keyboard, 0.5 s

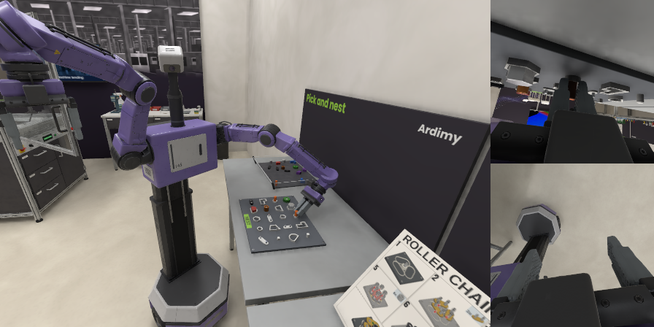R -435 146 479, 0 100 0, -71 0 -70, 94. L 257 600 858, -64 71 -29, 40 -1 -92, 13. Base. Camera 1515, 1 39 92, 100 -1 0

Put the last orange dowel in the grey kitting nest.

L> z11
